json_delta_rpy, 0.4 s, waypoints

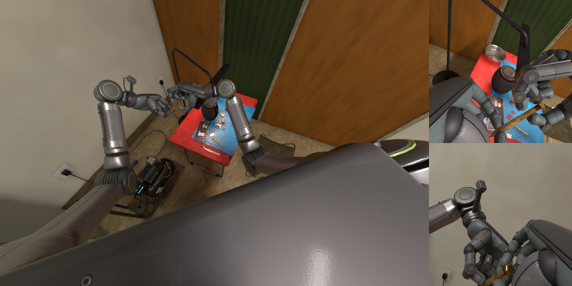R 632 -14 336, 2 72 -70, 66 52 55, 9, tips 21 36 128, 21 75 130, 8 52 88, -12 48 79, -26 47 71. L 625 9 299, -54 -60 -60, -84 38 38, 0, tips 21 -44 127, 22 -65 129, 8 -53 75, -12 -51 67, -26 -49 61. Camera 120 -23 804, 49 -18 -85, -33 -94 0

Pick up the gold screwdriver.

{"right": {"position": {"x": 0.4, "y": 15.8, "z": -15.1}, "rotation": {"roll": -0.1, "pitch": -0.1, "yaw": -0.1}, "thumb": {"thumb_x": 0.1, "thumb_y": 0.1, "thumb_z": 0.0}, "index": {"index_x": 0.0, "index_y": -0.1, "index_z": -0.1}, "middle": {"middle_x": 0.0, "middle_y": 0.1, "middle_z": 0.2}, "ring": {"ring_x": -0.1, "ring_y": -0.5, "ring_z": -0.9}, "little": {"little_x": 0.2, "little_y": 0.0, "little_z": 0.1}}, "left": {"position": {"x": 0.1, "y": 0.0, "z": 0.1}, "thumb": {"thumb_x": 0.6, "thumb_y": -5.7, "thumb_z": -2.8}, "index": {"index_x": 2.0, "index_y": 7.0, "index_z": -5.0}, "middle": {"middle_x": 0.0, "middle_y": 0.0, "middle_z": -0.1}, "ring": {"ring_x": -0.1, "ring_y": -0.3, "ring_z": -0.2}, "little": {"little_x": 0.5, "little_y": 0.0, "little_z": -0.1}}}
